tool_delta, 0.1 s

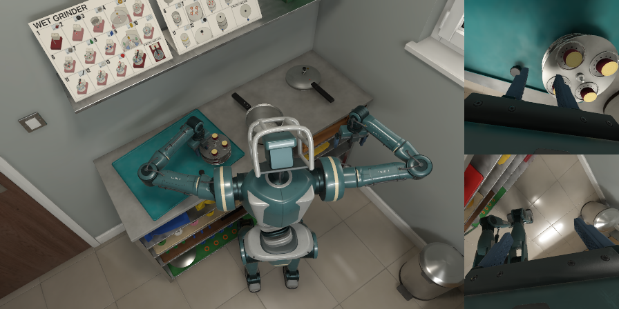R 447 1304 921, 0 100 0, 100 0 7, 110. L -250 1380 972, 0 100 0, 69 0 72, 46. Base. Camera 1498, -6 82 56, 100 7 0

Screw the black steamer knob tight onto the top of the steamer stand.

R500500500 L470460523500499500500 B500500500
